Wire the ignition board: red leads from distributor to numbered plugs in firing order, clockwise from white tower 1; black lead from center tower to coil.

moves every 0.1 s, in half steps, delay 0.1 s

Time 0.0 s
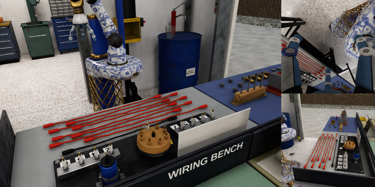C527 R409566584500600501573499568142t500418647i571541647m429541647e415510664

hold
B503497498
B511490493
B522480487
B532471481
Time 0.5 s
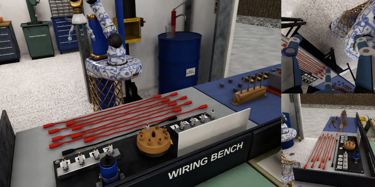C527 R408566581500600500574499567142t500418647i571541647m429541647e415510662

B539464476
B544459473
B545458473
B543460474
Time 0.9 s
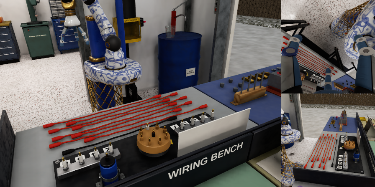C527 R403566560500600501579499562142t500418647i571541647m429541647e415510642

B538464476
B531471481
B521481487
B510491494
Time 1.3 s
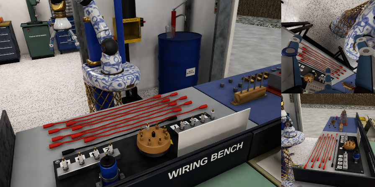C527 R396566541501600501583499556142t500418647i571541647m429541647e414510622

hold
hold
hold
hold
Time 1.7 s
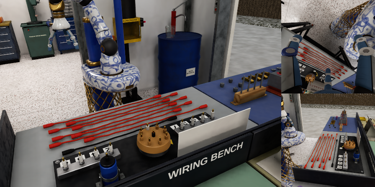C527 R396566541501600501583499556142t500418647i571541647m429541647e413510619

hold
hold
R500502500
R500514500e500514500
R500530500e500532500
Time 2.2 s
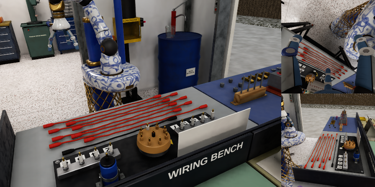C527 R396567540501600501583499556142t500418647i571541647m429541647e413510619

R500544500e500544500
R500552500e500546500
R500552500e498546501
R500546500e500544500
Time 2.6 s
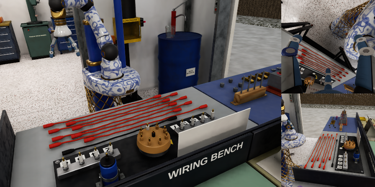C527 R396577540501600501583499556142t500418647i571541647m429541647e413518619

R500538500e500542500
R500526500e501538497
hold
hold
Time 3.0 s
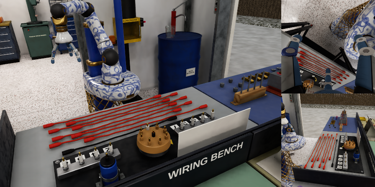C527 R396584540501600501583499556142t500418647i571541647m429541647e413527619

hold
hold
hold
hold
Re518492497
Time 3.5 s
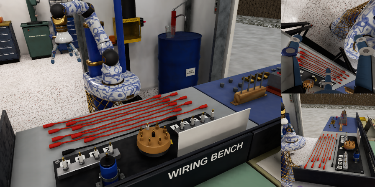C527 R396584540501600501583499556142t500418647i571541647m429541647e413528619

hold
Re516492496
hold
hold
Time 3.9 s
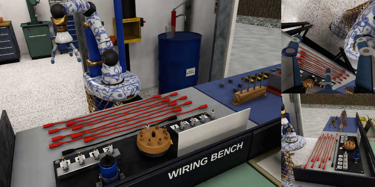C527 R396584540501600501583499556142t500418647i571541647m429541647e416526618

hold
B504497497
B513491490
B525482481
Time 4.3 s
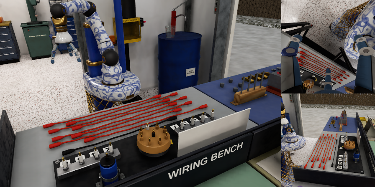C527 R395584540501600500583499555142t500418647i571541647m429541647e417526618

B535474474
R500502496 B542469470
B544468468
B542469468
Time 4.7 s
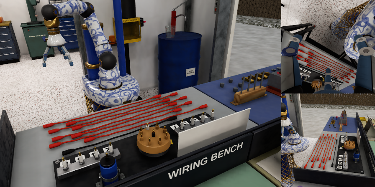C527 R389584524501600500587499549142t500418647i571541647m429541647e417526603

B536473472
B527480479
B516489488
hold
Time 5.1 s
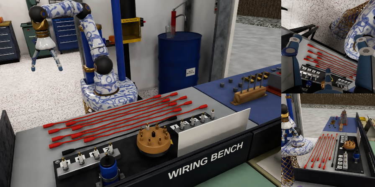C527 R382584510501600501591499542142t500418647i571541647m429541647e415526585

hold
hold
hold
hold
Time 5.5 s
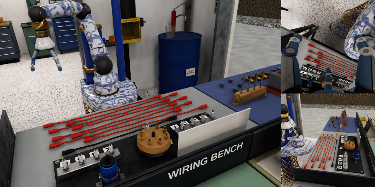C527 R382584510501600501591499542142t500418647i571541647m429541647e415526584

hold
hold
R500510500e500510500
R500526500e500526500
R500538500e500540500
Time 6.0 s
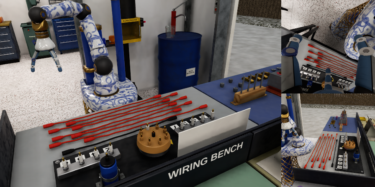C527 R382585510501600501591499542142t500418647i571541647m429541647e415527584

R500542500e500544500
R500536500e500538500
R500522500e500524500
hold
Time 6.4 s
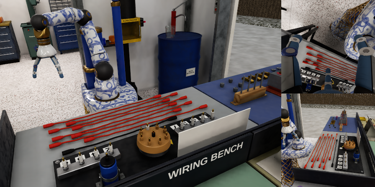C527 R382594510501600501591499542142t500418647i571541647m429541647e415535584

hold
R501498497
R509498490498506501500t500506500i495497500m505497500
R518498481496514502500t500512500i490494500m510494500
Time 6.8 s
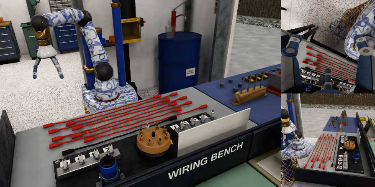C527 R382594510501600500591499542142t500418647i571541647m430541647e415536584

R529496470494522501500t500511500i490494500m510494500
R537494458490526502500t500509499i491495499m509495499
R542494452488532503500t500506500i491495500m509495500
R548494449488536503500t500505500i490495500m510495500
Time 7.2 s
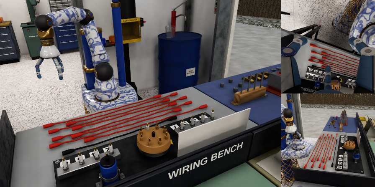C527 R389593503498600495597503526117t500433647i557533647m443533647e418534582

R549494447488536503500t500506500i490494500m510494500
R551492446487536501500t500507500i490494500m510494500
R549492447487536501500t500508500i490494500m510494500
R549492447487536501500t500508500i490494500m510494500
